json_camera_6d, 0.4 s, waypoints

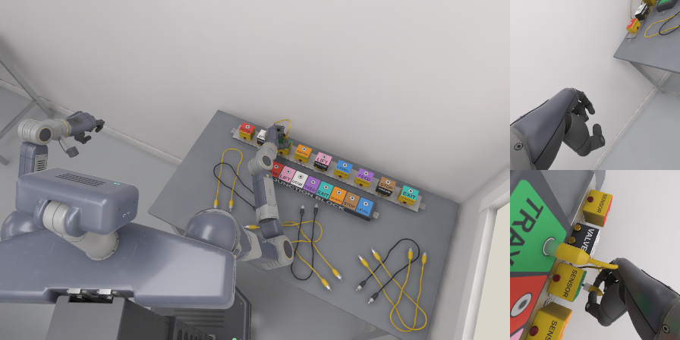R 128 -132 1382, 81 -18 56, -47 -77 44, 2, tips 20 33 107, 18 56 109, 6 45 63, -10 43 56, -22 42 51. L -573 -125 1245, -11 27 96, -66 70 -27, 11, tips 18 -29 107, 18 -65 107, 6 -44 74, -10 -40 66, -21 -39 59. Base. Camera 1236, -3 -49 -87
{"right": {"position": [0.128, -0.132, 1.382], "rotation": [-0.347, 0.615, 0.708, -0.471, -0.767, 0.436], "gripper": 0.002, "thumb": [0.020, 0.033, 0.107], "index": [0.018, 0.056, 0.109], "middle": [0.006, 0.045, 0.063], "ring": [-0.010, 0.043, 0.056], "little": [-0.022, 0.042, 0.051]}, "left": {"position": [-0.573, -0.125, 1.245], "rotation": [0.745, 0.660, -0.098, -0.658, 0.703, -0.270], "gripper": 0.011, "thumb": [0.018, -0.029, 0.107], "index": [0.018, -0.065, 0.107], "middle": [0.006, -0.044, 0.074], "ring": [-0.010, -0.040, 0.066], "little": [-0.021, -0.039, 0.059]}, "base": [0.000, 0.000, 0.000]}

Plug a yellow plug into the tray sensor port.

{"right": {"position": [0.127, -0.129, 1.387], "rotation": [-0.347, 0.615, 0.707, -0.470, -0.767, 0.436], "gripper": 0.000, "thumb": [0.022, 0.057, 0.091], "index": [0.024, 0.032, 0.090], "middle": [0.006, 0.045, 0.062], "ring": [-0.011, 0.042, 0.056], "little": [-0.021, 0.042, 0.051]}, "left": {"position": [-0.573, -0.125, 1.245], "rotation": [0.745, 0.660, -0.096, -0.658, 0.703, -0.270], "gripper": 0.010, "thumb": [0.018, -0.029, 0.107], "index": [0.018, -0.065, 0.107], "middle": [0.006, -0.043, 0.075], "ring": [-0.010, -0.040, 0.065], "little": [-0.021, -0.039, 0.059]}, "base": [0.000, 0.000, 0.001]}
